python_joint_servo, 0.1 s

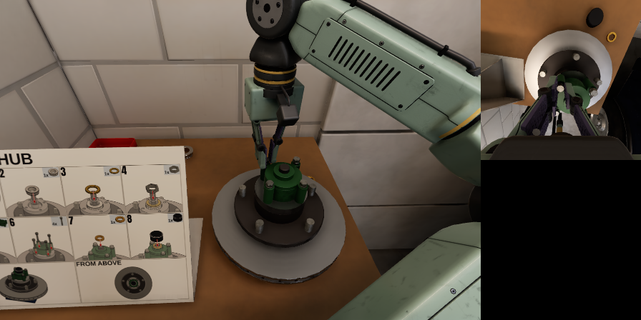R joints 66 111 -57 111 123 -110 44, 590 -24 211, 0 0 -100, 24 -97 0, 11. Torso joints 600. Base. Camera 241 5 489, 76 5 -64, 7 -100 0
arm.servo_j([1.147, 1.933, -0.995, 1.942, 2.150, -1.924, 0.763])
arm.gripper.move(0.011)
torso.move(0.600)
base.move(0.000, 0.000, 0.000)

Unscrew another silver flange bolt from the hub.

arm.servo_j([1.142, 1.924, -0.990, 1.943, 2.145, -1.932, 0.252])
arm.gripper.move(0.006)
